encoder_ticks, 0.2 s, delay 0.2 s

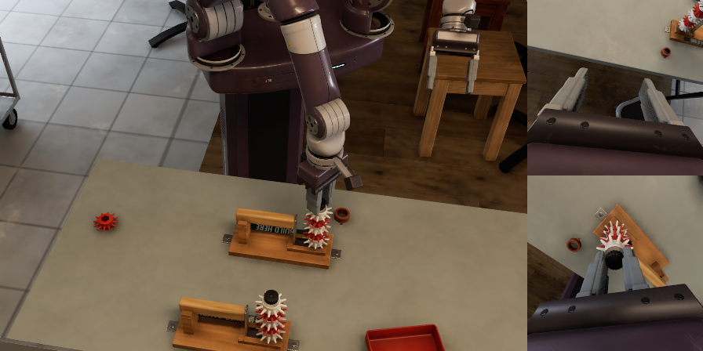R joints -13 30 26 90 0 34 167, 460 -98 1019, 0 0 -100, 43 -90 0, 25. L joints 59 -18 55 123 -107 -46 -152, 298 286 1099, 60 -33 -73, -47 -88 1, 76. Torso joints 826. Base. Camera 1273 -517 2001, -66 24 -71, 34 94 1
1903,2386,2347,3072,2049,2436,3950,25,2719,1843,2678,3451,830,1527,317,76,826,0,0,2048

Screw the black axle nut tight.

1903,2386,2347,3072,2049,2438,3950,40,2719,1843,2678,3451,830,1527,317,76,826,0,0,2048
